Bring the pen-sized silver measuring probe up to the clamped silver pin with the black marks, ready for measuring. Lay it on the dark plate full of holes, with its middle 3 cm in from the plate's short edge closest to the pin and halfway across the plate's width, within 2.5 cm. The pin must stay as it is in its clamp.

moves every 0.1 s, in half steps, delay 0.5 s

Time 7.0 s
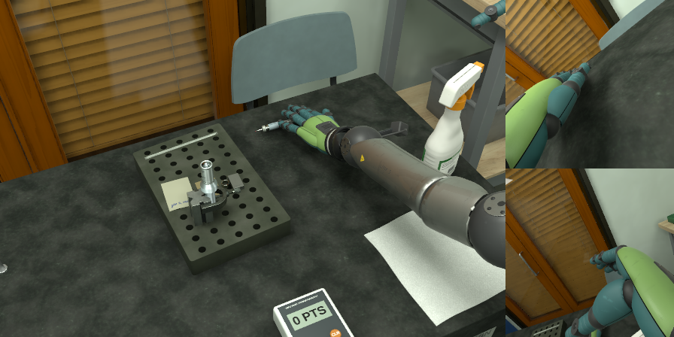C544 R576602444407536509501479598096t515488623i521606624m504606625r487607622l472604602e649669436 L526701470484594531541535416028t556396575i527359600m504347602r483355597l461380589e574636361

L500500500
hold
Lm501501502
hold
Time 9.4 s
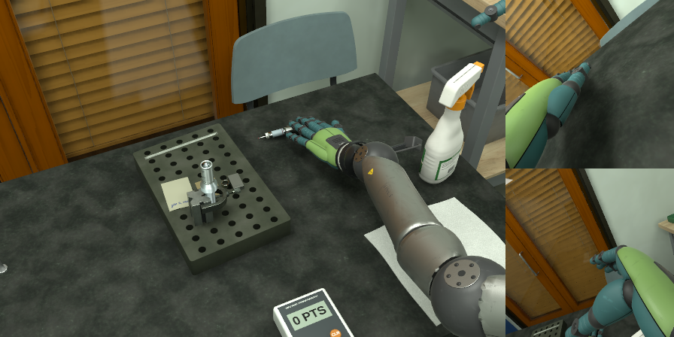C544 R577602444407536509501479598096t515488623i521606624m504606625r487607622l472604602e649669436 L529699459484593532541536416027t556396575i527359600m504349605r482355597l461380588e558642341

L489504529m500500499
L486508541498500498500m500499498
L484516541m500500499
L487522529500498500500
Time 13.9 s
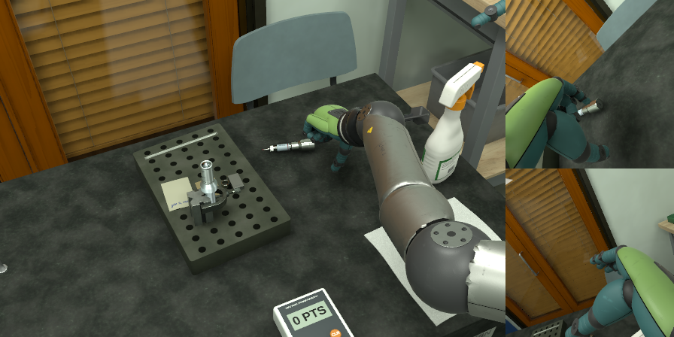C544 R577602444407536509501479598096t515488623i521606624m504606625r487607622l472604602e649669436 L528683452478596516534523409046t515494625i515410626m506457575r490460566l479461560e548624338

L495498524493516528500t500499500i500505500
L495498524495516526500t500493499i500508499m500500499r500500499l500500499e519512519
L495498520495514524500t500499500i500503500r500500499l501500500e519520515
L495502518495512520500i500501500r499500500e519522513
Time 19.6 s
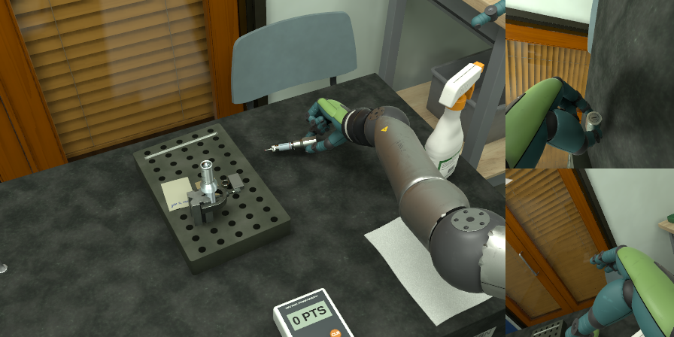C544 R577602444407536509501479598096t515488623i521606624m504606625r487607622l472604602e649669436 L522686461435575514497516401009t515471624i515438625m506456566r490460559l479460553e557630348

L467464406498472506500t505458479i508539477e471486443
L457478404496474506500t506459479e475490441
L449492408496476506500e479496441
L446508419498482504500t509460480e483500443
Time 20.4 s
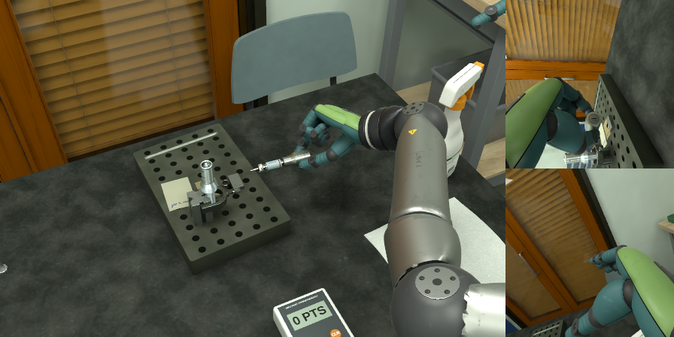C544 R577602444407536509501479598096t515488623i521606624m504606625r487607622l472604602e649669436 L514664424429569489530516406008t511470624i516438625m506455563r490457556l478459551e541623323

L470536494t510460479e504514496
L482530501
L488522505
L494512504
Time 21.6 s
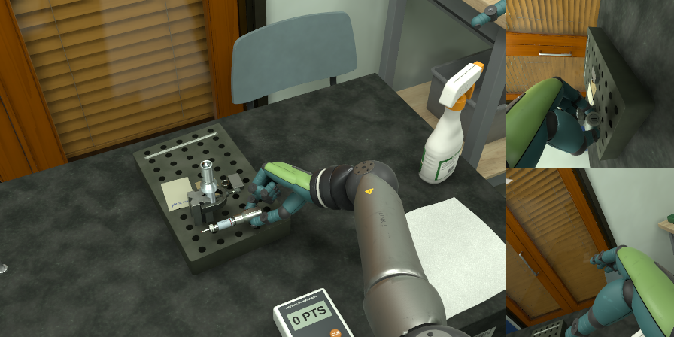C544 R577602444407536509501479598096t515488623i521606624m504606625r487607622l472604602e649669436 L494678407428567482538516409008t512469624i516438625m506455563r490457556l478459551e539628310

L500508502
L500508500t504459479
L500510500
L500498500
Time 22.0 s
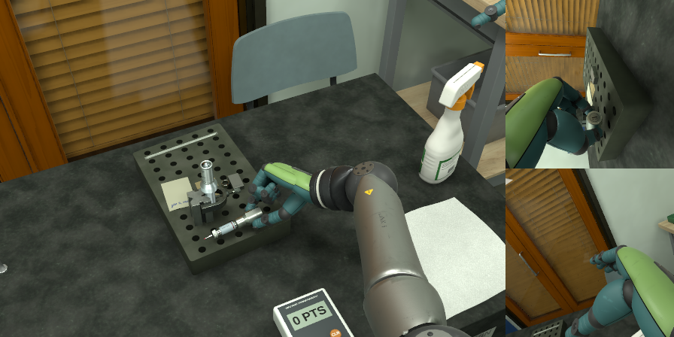C544 R577602444407536509501479598096t515488623i521606624m504606625r487607622l472604602e649669436 L494679407428567482538516409008t516470624i516438625m506455563r490457556l478459551e539628311

hold
hold
L500500500
hold
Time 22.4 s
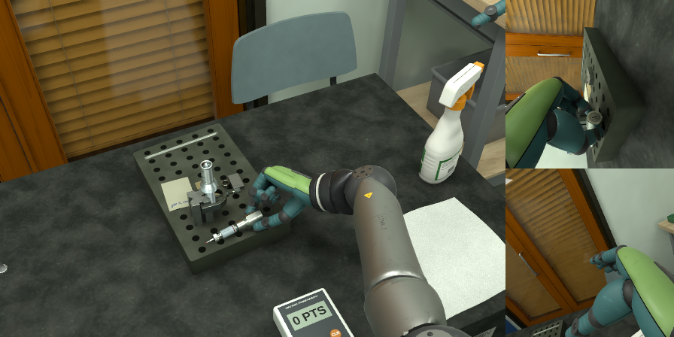C544 R577602444407536509501479598096t515488623i521606624m504606625r487607622l472604602e649669436 L494681408428567482538516409008t517470624i516438625m506455563r490457556l478459551e540630311

hold
Lt504464484i506535482
L500498500t501484496i502516495
L500496500t500501500i500499500
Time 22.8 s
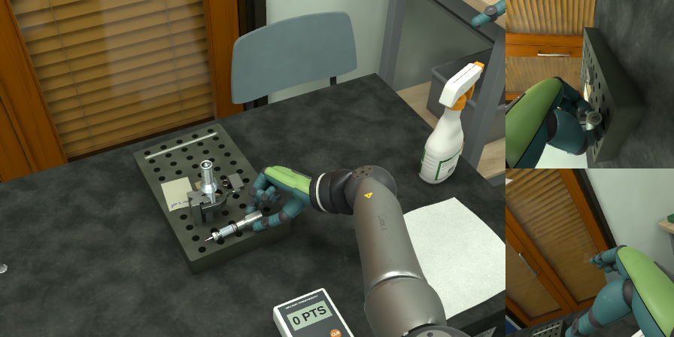C544 R577602444407536509501479598096t515488623i521606624m504606625r487607622l472604602e649669436 L494681408428567482538516409008t515470624i516438625m506455563r490457556l478459551e540630311

L500496498
L502496498t500501499i500498500
L502494496t500501500i500498500
L506486496t500504500i500496500m500500501
L512476493t500509500i500490500m500501505r500501502l501502503
L517462487t500512500i499486500m500500506r500502506l500502505
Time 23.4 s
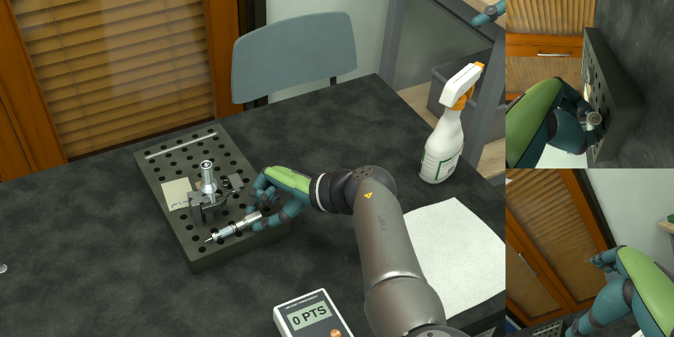C544 R577602444407536509501479598096t515488623i521606624m504606625r487607622l472604602e649669436 L494681408428567482538516409010t515472625i516438626m506455563r490457556l478459551e540630311

L521452481t500515500i499484500m500500506r500501504l500501504
L525444471t500516500i500483500m500500506r500503504l500500502
L528436463t500513500i500487500m500501505r500502504l501500502e486466461
L528440457t500508500e488464459
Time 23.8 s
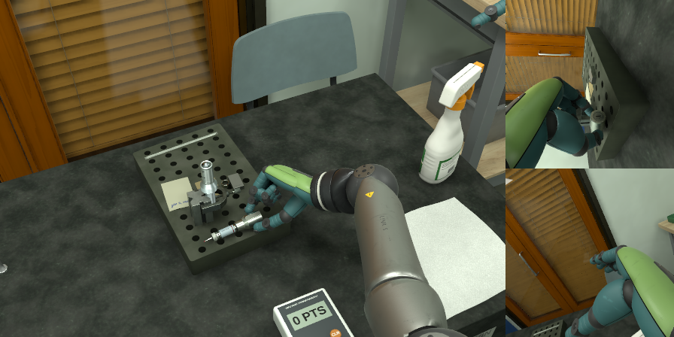C544 R577602444407536509501479598096t515488623i521606624m504606625r487607622l472604602e649669436 L495679407428567482538516409014t515474624i516434626m506455563r490457556l478459551e539629310

L528448455l500500502
L526456457m500500501r500499502l500500502
L522464461
L516472467
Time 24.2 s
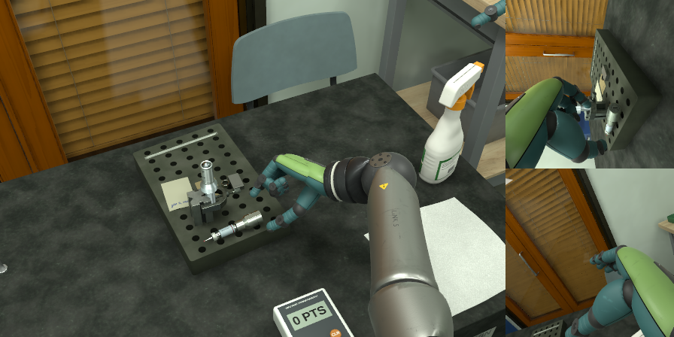C544 R577602444407536509501479598096t515488623i521606624m504606625r487607622l472604602e649669436 L499669403428567482538516409039t515490625i515415626m506456571r490459561l478460555e537625304

L513480475l500500501
L507490488
hold
L500500498
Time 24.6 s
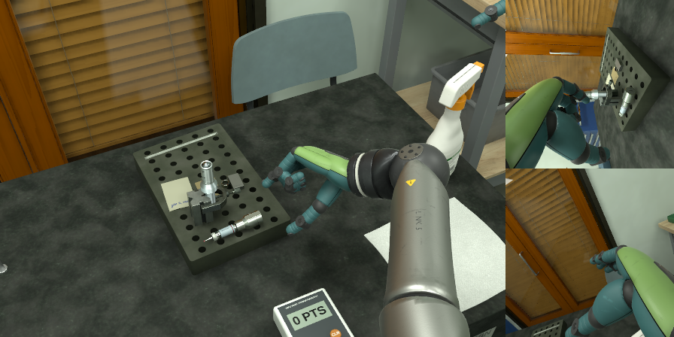C544 R577602444407536509501479598096t515488623i521606624m504606625r487607622l472604602e649669436 L506657393428567482538516409051t515498624i515408626m506457574r490461565l478461558e535619295

hold
L500500500
hold
hold
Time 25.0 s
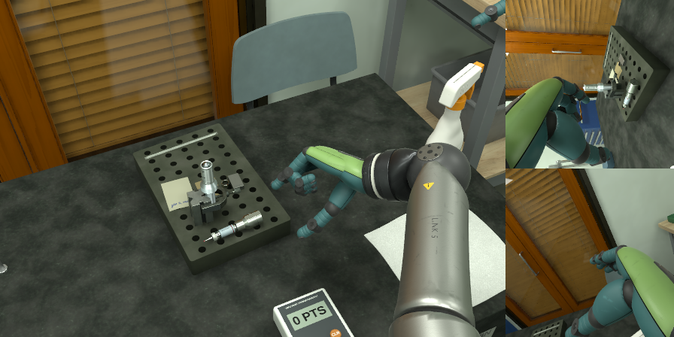C544 R577602444407536509501479598096t515488623i521606624m504606625r487607622l472604602e649669436 L509652388428567482538516409051t515498624i515408626m506456574r490460566l478461559e535617290

hold
hold
hold
hold
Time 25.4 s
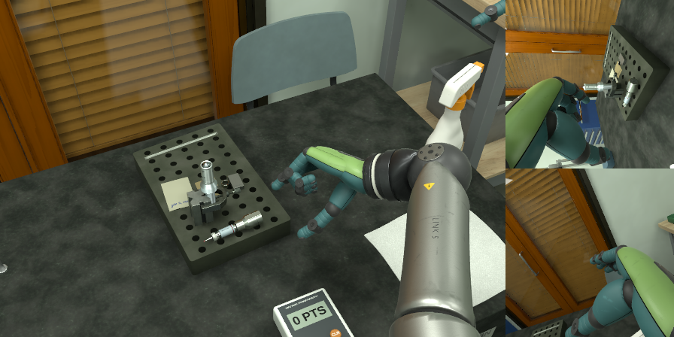C544 R577602444407536509501479598096t515488623i521606624m504606625r487607622l472604602e649669436 L509652387428567482538516409051t515498624i515408626m506456574r490460566l478461559e535617290

hold
hold
hold
hold
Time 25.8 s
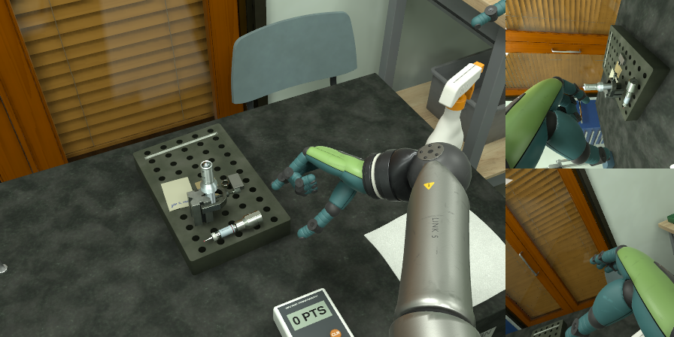C544 R577602444407536509501479598096t515488623i521606624m504606625r487607622l472604602e649669436 L509652387428567482538516409051t515498624i515408626m506456574r490460566l478461559e535617290

done
